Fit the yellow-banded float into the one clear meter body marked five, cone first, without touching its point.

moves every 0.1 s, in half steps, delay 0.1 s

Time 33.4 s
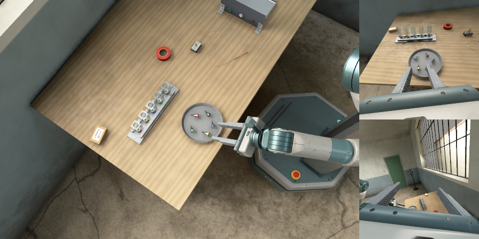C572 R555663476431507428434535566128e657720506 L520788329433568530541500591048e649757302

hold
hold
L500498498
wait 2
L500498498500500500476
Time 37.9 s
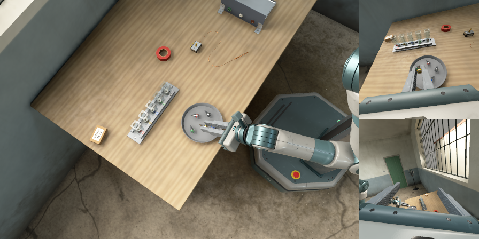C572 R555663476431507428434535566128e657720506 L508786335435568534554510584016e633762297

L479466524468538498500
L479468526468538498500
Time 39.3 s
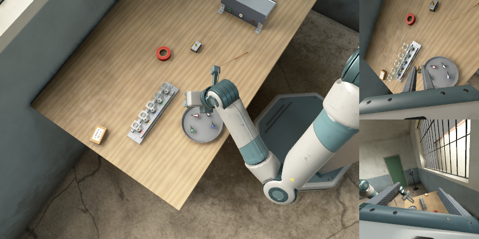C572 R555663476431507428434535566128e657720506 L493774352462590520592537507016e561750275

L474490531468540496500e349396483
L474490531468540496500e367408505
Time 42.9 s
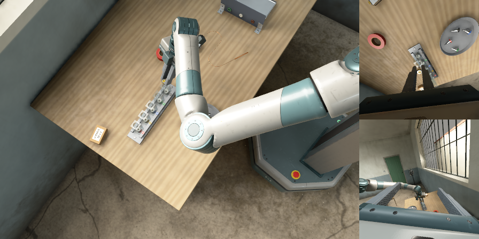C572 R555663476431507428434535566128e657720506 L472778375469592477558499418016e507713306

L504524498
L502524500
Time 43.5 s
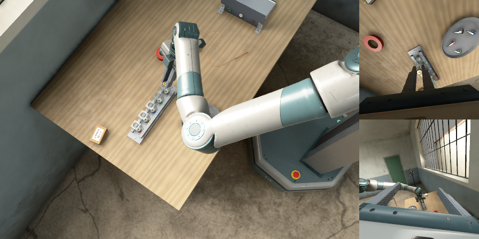C572 R555663476431507428434535566128e657720506 L472784375469592477558499418016e508715306

hold
hold
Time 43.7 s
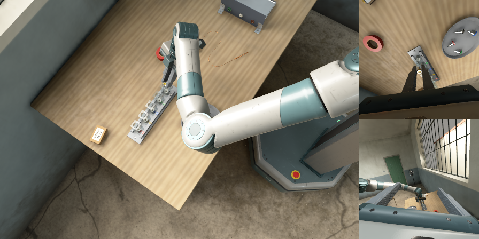C572 R555663476431507428434535566128e657720506 L472784375469592477558499418016e508715306

hold
L502498500500500500511
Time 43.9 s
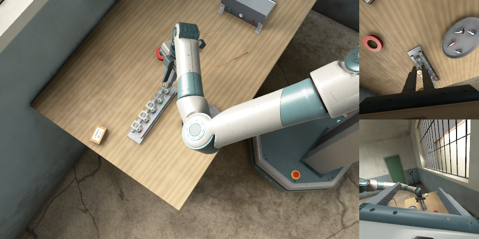C572 R555663476431507428434535566128e657720506 L472784375469592477558499418016e508715306

hold
hold
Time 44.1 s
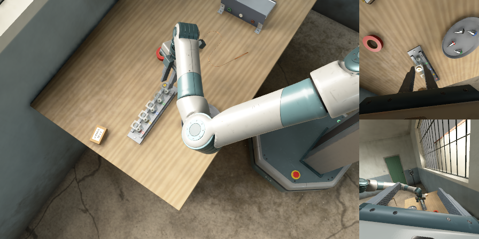C572 R555663476431507428434535566128e657720506 L472784375469592477558499418027e508715306

hold
L502492500500500500506
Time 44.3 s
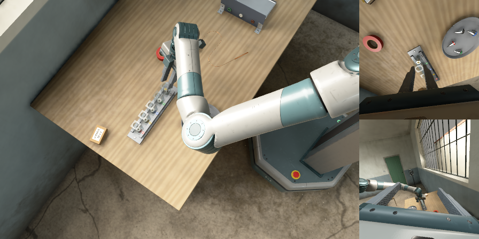C572 R555663476431507428434535566128e657720506 L472784375469592477558499418027e508715306

L502482500
L506462501500500500515
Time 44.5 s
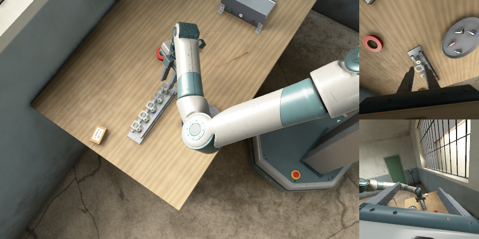C572 R555663476431507428434535566128e657720506 L473783375469592477557499418033e507715307

L510440503
L517418510500500500511e475454507
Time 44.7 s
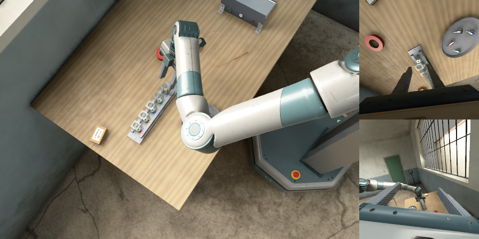C572 R555663476431507427434535566128e657720506 L473780375469592477557499418048e507713306

L526400517e464430514
L528396519e460416518
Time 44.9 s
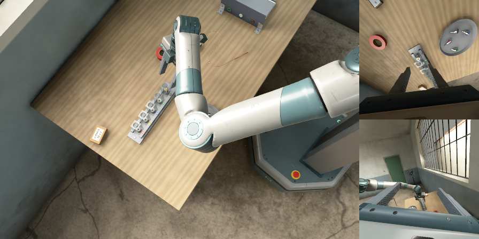C572 R555663476431507427434535566128e657720506 L475772377469592478557500418059e504708307

L526410515e466422518
L519438508e476442517
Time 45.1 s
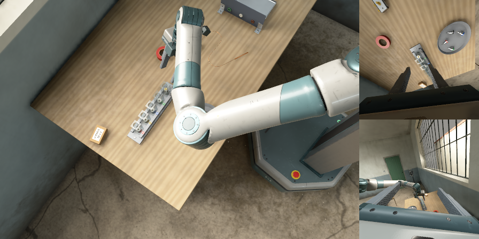C572 R555663476431507427434535566128e657720506 L477764378468592478557500418059e501701308

L512466503e487466511
L506486499500500500500
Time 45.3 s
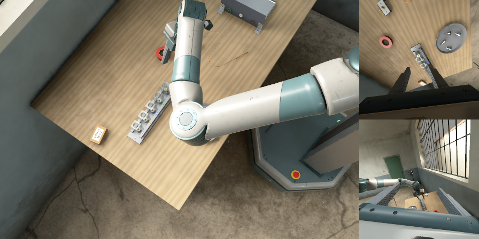C572 R555663476431507427434535566128e657720506 L478760379469592478557500418059e500698309

hold
L502498498
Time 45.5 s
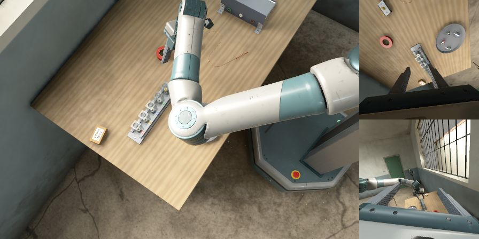C572 R555663476431507427434535566128e657720506 L478760379469592478557500418059e500697309

hold
hold
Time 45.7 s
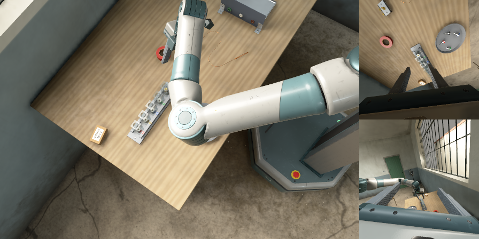C572 R555663476431507427434535566128e657720506 L478760379468592478557500418059e500697309

hold
hold
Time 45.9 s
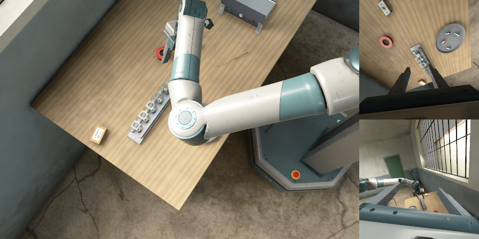C572 R555663476431507428434535566128e657720506 L478760379469592478557500418059e500697309

hold
hold
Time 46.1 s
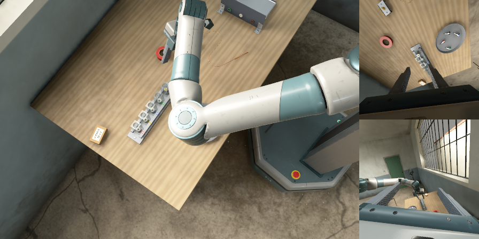C572 R555663476431507428434535566128e657720506 L478760379469592478557500418059e500697309

hold
hold
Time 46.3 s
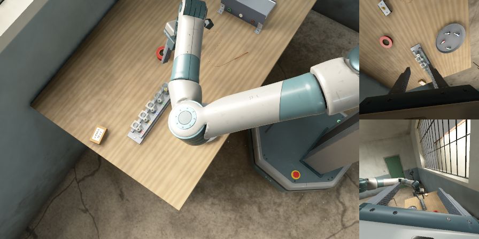C572 R555663476431507428434535566128e657720506 L478760379469592478557500418059e500697309

done
